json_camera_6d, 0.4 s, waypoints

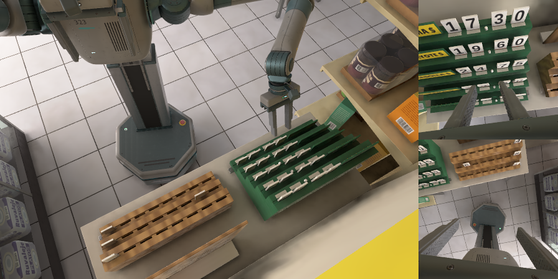R -260 -215 659, -1 43 90, -99 12 -7, 128. L 263 -39 980, 20 73 65, -88 43 -22, 51. Base. Camera 1150, 1 -43 -90
{"right": {"position": [-0.260, -0.215, 0.659], "rotation": [0.143, 0.896, -0.421, -0.990, 0.123, -0.074], "gripper": 0.128}, "left": {"position": [0.263, -0.039, 0.980], "rotation": [0.436, 0.529, -0.728, -0.878, 0.428, -0.215], "gripper": 0.051}, "base": [0.000, 0.000, 0.000]}

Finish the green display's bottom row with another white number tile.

{"right": {"position": [-0.260, -0.215, 0.659], "rotation": [0.143, 0.895, -0.422, -0.990, 0.123, -0.073], "gripper": 0.128}, "left": {"position": [0.318, -0.078, 0.927], "rotation": [0.436, 0.527, -0.729, -0.878, 0.428, -0.215], "gripper": 0.051}, "base": [0.000, 0.000, 0.000]}
